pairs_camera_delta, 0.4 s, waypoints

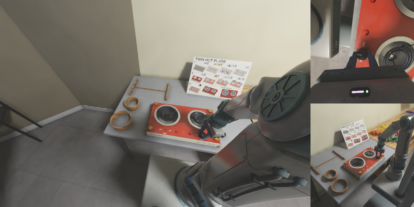R 269 174 585, -15 67 73, -9 -75 66, 32. Base. Camera 633, 0 -66 -75

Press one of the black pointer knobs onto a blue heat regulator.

position x=+0 y=+0 z=+0 rotation rx=+0.1 ry=+0.0 rz=+0.1 grip=+12 | base forward=+0 left=+0 turn_left=+0.0
